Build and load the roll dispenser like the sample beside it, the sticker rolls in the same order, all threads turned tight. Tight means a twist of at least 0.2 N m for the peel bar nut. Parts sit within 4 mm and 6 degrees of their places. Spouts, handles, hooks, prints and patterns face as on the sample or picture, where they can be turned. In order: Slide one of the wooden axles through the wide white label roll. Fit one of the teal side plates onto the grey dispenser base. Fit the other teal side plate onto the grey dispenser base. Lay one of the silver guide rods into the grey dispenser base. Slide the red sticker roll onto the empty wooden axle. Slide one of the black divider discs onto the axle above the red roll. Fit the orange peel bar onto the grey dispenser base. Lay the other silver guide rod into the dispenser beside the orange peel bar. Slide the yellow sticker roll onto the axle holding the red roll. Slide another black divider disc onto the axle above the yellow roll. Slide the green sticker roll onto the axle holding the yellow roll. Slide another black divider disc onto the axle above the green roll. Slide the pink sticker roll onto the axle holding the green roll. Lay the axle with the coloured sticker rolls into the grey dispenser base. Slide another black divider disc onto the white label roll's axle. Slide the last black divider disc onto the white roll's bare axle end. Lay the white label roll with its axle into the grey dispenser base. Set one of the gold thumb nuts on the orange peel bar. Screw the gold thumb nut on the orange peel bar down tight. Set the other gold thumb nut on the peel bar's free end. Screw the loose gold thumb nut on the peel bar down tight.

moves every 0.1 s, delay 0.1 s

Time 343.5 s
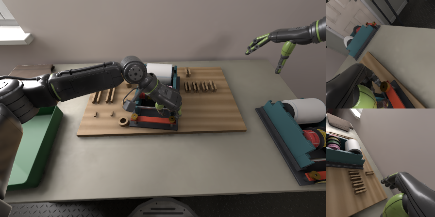C552 R586581367481598505431483570096t515488623i521606624m504607626r488607621l472604602e622554276 L505616332503599512403500523015t513472623i514427626m506457574r490460566l478461559e412566304 E500552

L507499487i501508499e505497503
L527500490i501511498e523497511
L521499501i500505499
L503499511i500499500
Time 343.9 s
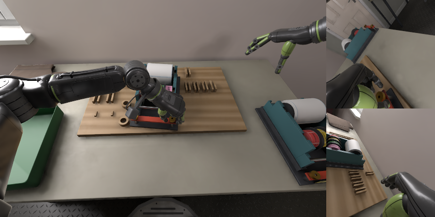C552 R587581367481598506431483570096t515488623i521606624m504607626r488607621l472604602e623554277 L509616327503599512403500523015t515475625i515433625m506457574r490460566l478461559e414566306 E500552

L503499515t497495499
L508499514t494494499
L492499512t494491499
L472499508t496489498
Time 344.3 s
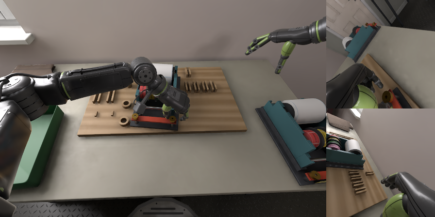C552 R587581367481598506431483570096t515488623i521606624m504607626r488607621l472604602e623554276 L512616333502599512403499523020t515480625i515432625m506457574r490460566l478461559e418566307 E500552

L477499497t499495499
L495499486t501501500
L495500482t502503501i501505500
L490500484i501507500e488497495
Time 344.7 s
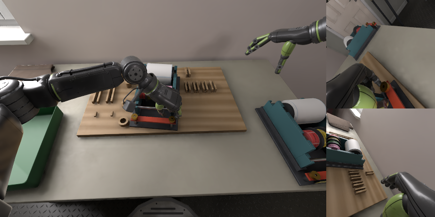C552 R586581367481598506431483570096t515488623i521606624m504607626r488607621l472604602e622554276 L505617331503599512403500523016t514472624i514427626m506457574r490460566l478461559e411567304 E500552

L507499487i501509499e504496503
L527499490i501511498e523498511
L521500501i500505499
L504499512i500499500
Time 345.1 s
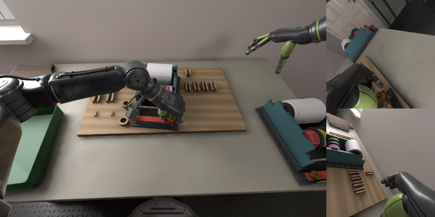C552 R587581367481598506431483570096t515488623i521606624m504607626r488607621l472604602e622554277 L510616327502599512403499523018t516479625i515434625m506457574r490460566l478461559e416565307 E500552

L504499515
L508499513t495494498i500498500
L491498512t494491498
L472498508t496489498
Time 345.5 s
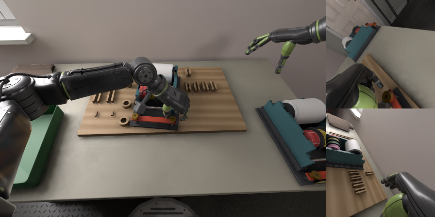C552 R587581367481598506431483570096t515488623i521606624m504607626r488607621l472604602e623554277 L512617332502599512403499523022t517482625i515433625m506457574r490460566l478461559e419566307 E500552

L477499498t499495499
L495499486t501501500
L495500482t502503501
L490500484i501506500
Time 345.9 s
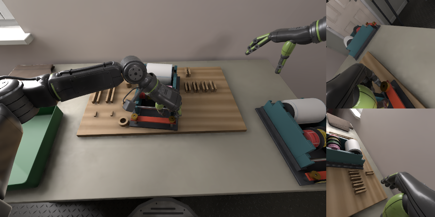C552 R586581367481598505431483570096t515488623i521606624m504607626r488607621l472604602e622554276 L505616332503599512403500523015t513472623i514427626m506457574r490460566l478461559e412566304 E500552

L507500486i501509499e505497503
L527500490i501511499e523497511
L521499501i500505499
L502499511499500500500i500499500
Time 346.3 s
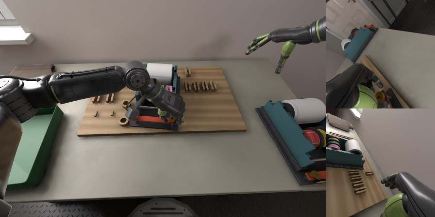C552 R587581367481598506431483570096t515488623i521606624m504607626r488607621l472604602e623554277 L509617327502599512403500523015t515475625i515433625m506457574r490460566l478461559e414566306 E500552

L492499512494500501500t497494499
L490499509489500502500t495494499
L494499503491501502500t497495499
Lt500499500
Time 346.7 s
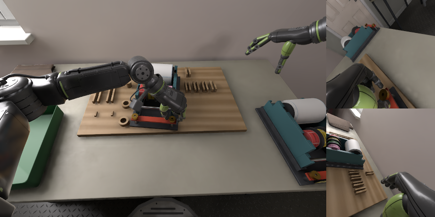C552 R587581367481598506431483570096t515488623i521606624m504607626r488607621l472604602e622554277 L508617331500600503403500523015t515475624i515433625m506457574r490460566l478461559e417566307 E500552

L499498498500500500500t501501500
hold
L498499499502500499500
L495500499507500498500
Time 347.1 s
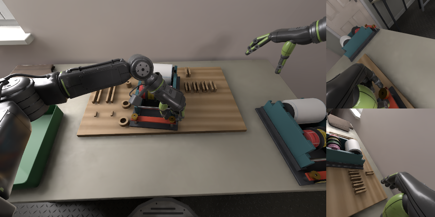C552 R586581367481598506431483570096t515488623i521606624m504607626r488607621l472604602e622554276 L507616331500600500403500523014t515474624i515432625m506457574r490460566l478461559e417566307 E500552

L490499498511500497500
L485499494509500497500
L485499490
L506500488e503498502
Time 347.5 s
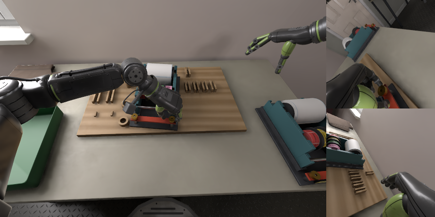C552 R586581367481598506431483570096t515488623i521606624m504607626r488607621l472604602e622554276 L504616330503599512403501523018t515475624i515426626m506457574r490460566l478461559e411567304 E500552

L527500490i501510499e522497511
L521499501i500505499
L503499511i500501500
L503498515i500499500
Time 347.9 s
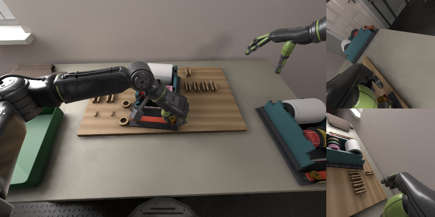C552 R587581367481598506431483570096t515488623i521606624m504607626r488607621l472604602e622554277 L510617327503599512403500523018t518478625i515433625m506457574r490460566l478461559e415566306 E500552

L508499514t494495499
L491499512t494492499
L471499508t495490499
L477499498t499496500
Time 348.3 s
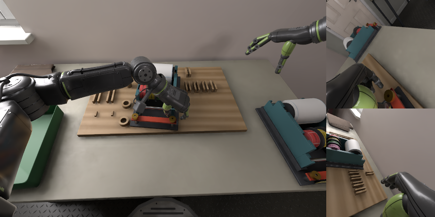C552 R587581367481598505431483570096t515488623i521606624m504607626r488607621l472604602e622554276 L508617334503599512403500523015t514475624i516432625m506457574r490460566l478461559e413566305 E500552

L495499487t501501500
L495500482t502502500
L490500483i501508499
L507499486i501510499e505496503
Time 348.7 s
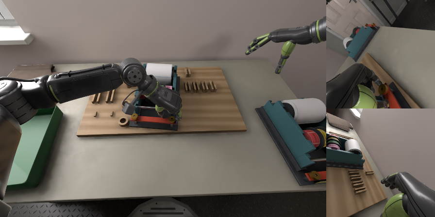C552 R586581367481598506431483570096t515488623i521606624m504607626r488607621l472604602e622554276 L503616329504599513403501523018t514474624i514424626m506457574r490460566l478461559e409567303 E500552

L527499490i501511498
L521499501i500505499
L503500511i500499500
L503499515
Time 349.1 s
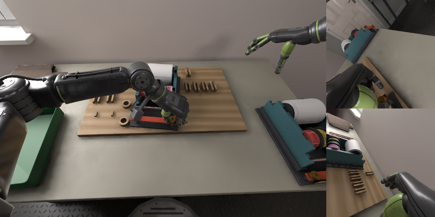C552 R587581367481598506431483570096t515488623i521606624m504607626r488607621l472604602e622554277 L510617328503599512403500523018t519479625i515435625m506457574r490460566l478461559e415566306 E500552

L508499513t496494500i500498501
L491499512t495492499
L471499509t497490498
L477499498t499495499
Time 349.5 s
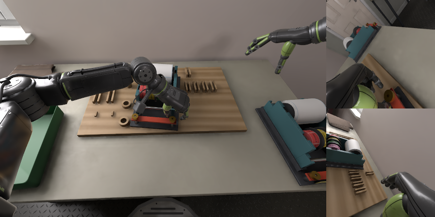C552 R586582367481598505431483570096t515488623i521606624m504607626r488607621l472604602e622554276 L507617334503599512403500523015t514475625i515432626m506457574r490460566l478461559e413567305 E500552

L495499486t501501500
L496500481i501505499
L490499483i501507499e489495496
L506499486i502510498
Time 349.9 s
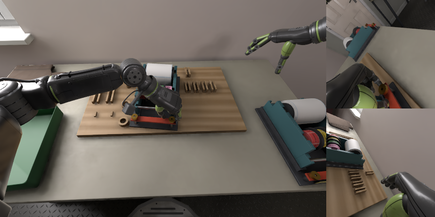C552 R586582367481598505431483570096t515488623i521606624m504607626r488607621l472604602e622554276 L504617330504599513403501523017t514473624i514425626m506457574r490460566l478461559e410567303 E500552

L526499490i501511498
L521500500
L504500512i499499500
L504499515
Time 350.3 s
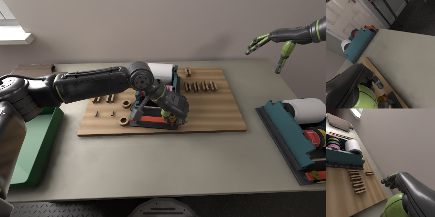C552 R587581367481598506431483570096t515488623i521606624m504607626r488607621l472604602e622554277 L510617328503599512403500523017t519478625i515435625m506457574r490460566l478461559e415566306 E500552

L508499513t495495500i500497501
L491499512t495492499
L471499509t496490499
L477499498t499496499
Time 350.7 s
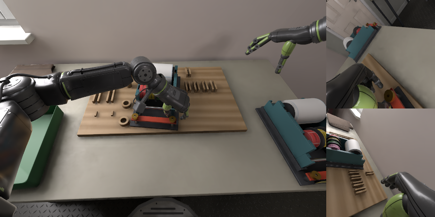C552 R587581367481598505431483570096t515488623i521606624m504607626r488607621l472604602e622554276 L508617334503599512403500523015t514475625i515432626m506457574r490460566l478461559e413567305 E500552

L495499486t501501500
L496500481i501505499e492496497
L490500483i502508499
L507499486i502510498
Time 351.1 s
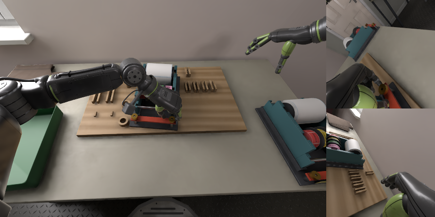C552 R586581367481598506431483570096t515488623i521606624m504607626r488607621l472604602e622553276 L504616330504599513403501523018t514474624i514424626m506457574r490460566l478461559e409566303 E500552

L527500490i501512498
L521500501i500505499
L501499511499500501500i499499501
L491499512494500501500t497495499i499497501
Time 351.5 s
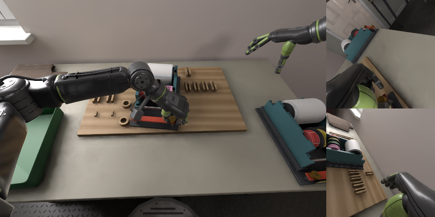C552 R587581367481598506431483570096t515488623i521606624m504607626r488607621l472604602e622554277 L510617328503599512403500523018t518479625i516435625m506457574r490460566l478461559e415566306 E500552

L491499508489500502500t496495499
L495499502491500502500i500499500
Lt500499500
Lt501501500
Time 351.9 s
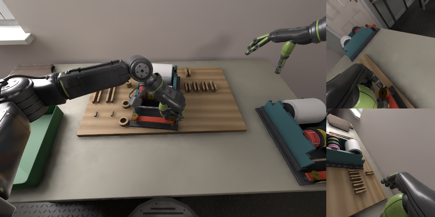C552 R586581367481598505431483570096t515488623i521606624m504607626r488607621l472604602e622554276 L507617331501600501403500523014t514474624i515432625m506457574r490460566l478461559e417567306 E500552

L498499499
L497499500501500500500
L494500500507500498500
L491500498512500497500
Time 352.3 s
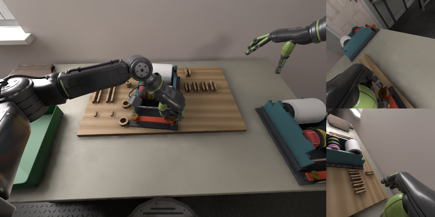C552 R586581367481598506431483570096t515488623i521606624m504607626r488607621l472604602e622554276 L507617331501600502403500523015t515475624i515432625m506457574r490460566l478461559e415567306 E500552

L485499494509500498500
L485499490e484496493
L506500488i501509499e505497503
L527500491i501511498e523499511
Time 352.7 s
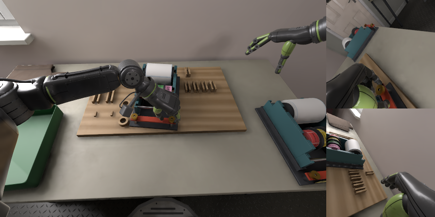C552 R586581367481598506431483570096t515488623i521606624m504607626r488607621l472604602e622554277 L503617329503599513403500523020t515475624i514423626m506457574r490460566l478461559e409566303 E500552

L521500501i500506499
L503499511i500501500
L503498514t497496500i500499501
L508499513t496495499
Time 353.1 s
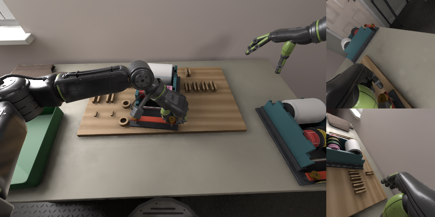C552 R586581367481598506431483570096t515488623i521606624m504607626r488607621l472604602e622554277 L509617330502599512403500523018t518479625i515433625m506457574r490460566l478461559e416566307 E500552

L491499512t495493499
L471499508t497491499
L476499498t500497500
L494499487t501501500
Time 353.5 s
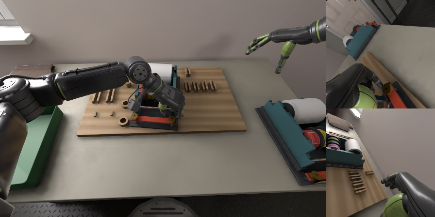C552 R586581367481598505431483570096t515488623i521606624m504607626r488607621l472604602e622554276 L504617334503599512403500523016t514473624i515427626m506457574r490460566l478461559e411567304 E500552

L495500482
L490499482i502509498e488496495
L507499485i502512498e504496503
L527499490i502513497
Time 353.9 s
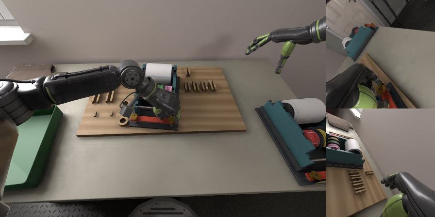C552 R586581367481598506431483570096t515488623i521606624m504607626r488607621l472604602e622554276 L503617329503599512403500523019t514474624i514424627m506457574r490460566l478461559e409566303 E500552

L521500501i500506499
L503499512i499499500
L503499515i499497501
L508500513t496495500i500497501
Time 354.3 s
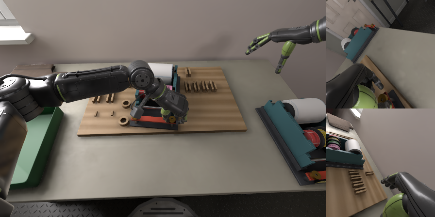C552 R587581367481598506431483570096t515488623i521606624m504607626r488607621l472604602e622554277 L509617329502599512403499523017t518478625i516435624m506457574r490460566l478461559e415566306 E500552

L491499512t496493499
L471499508i500499500
L477499498
L494499486t501501500
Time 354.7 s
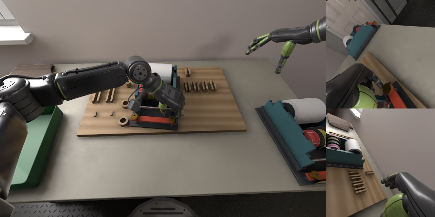C552 R586581367481598505431483570096t515488623i521606624m504607626r488607621l472604602e622553276 L504617334503599512403500523016t514473624i515428626m506457574r490460566l478461559e412567304 E500552

L495500482i501506499e492496497
L490500483i502509499
L507499486i502511499
L526500490i501513498
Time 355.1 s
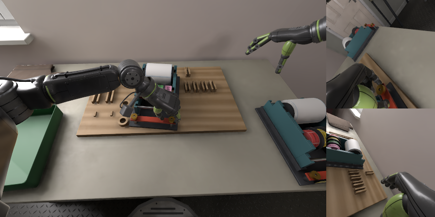C552 R586581367481598506431483570096t515488623i521606624m504607626r488607621l472604602e622553276 L503617329503599513403500523019t515474624i514423626m506457574r490460566l478461559e409566303 E500552

L520499501i500506499
L503499511i500499500
L503499515
L508499513t496496500i500497501
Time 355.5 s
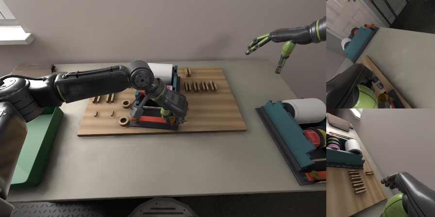C552 R587581367481598506431483570096t515488623i521606624m504607626r488607621l472604602e622554277 L509617330502599512403500523017t518478625i516434625m506457574r490460566l478461559e416566307 E500552

L491499511t495494499
L471499508t496492499i499499500
L477499498t499497499e481498492
L497499488499500500500t501500500
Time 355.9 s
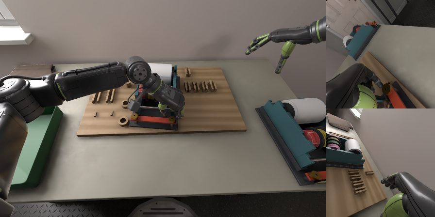C552 R586581367481598505431483570096t515488623i521606624m504607626r488607621l472604602e622553276 L504617334503599512403500523016t513473624i514427626m506457574r490460566l478461559e411567304 E500552

L507500487493500502500i502507499
L507499492489501503500t502501500i502508499
L504498498491501502500t501501500i501508499
L501499500
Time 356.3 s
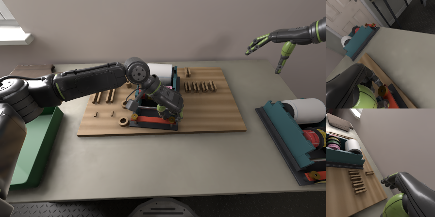C552 R586581367481598506431483570096t515488623i521606624m504607626r488607621l472604602e622554276 L506617331501600504403500523015t514474624i515430625m506457574r490460566l478461559e415567306 E500552

hold
hold
Li500499500
L499499499t500504501i500494501m500500504
Lt500515502i501485502m499495522
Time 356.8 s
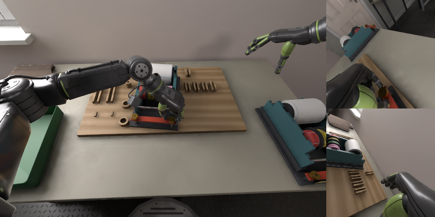C552 R586581367481598506431483570096t515488623i521606624m504607626r488607621l472604602e622554276 L507617331500600500403500523015t515475624i515432625m506457574r490460566l478461559e416567306 E500552

Lt500528501i505472501m498473543
Lt500531499i505470499m498449545
Lt500523497i506479497m501444527
Lt500512497i505490497m501465508
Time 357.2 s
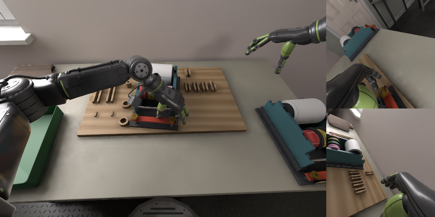C552 R586581367481598506431483570096t515488623i521606624m504607626r488607621l472604602e622554276 L507617331500600500403500523087t515507625i521397625m504411626r490460566l478461559e417567306 E500552

Lm502482500
hold
Lt500501500
hold
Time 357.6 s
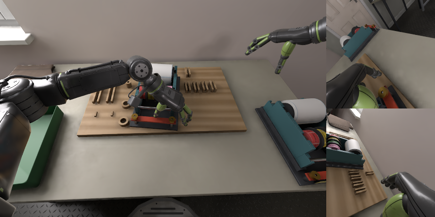C552 R586581367481598506431483570096t515488623i521606624m504607626r488607621l472604602e622554276 L507617331500600500403500523096t515512623i524398626m506394626r490460566l478461559e417567306 E500552

hold
L500498499t500490502i500503500m500506500
L501498499500500501500t500489502i500509500m500512500
Lt500487501m500511500
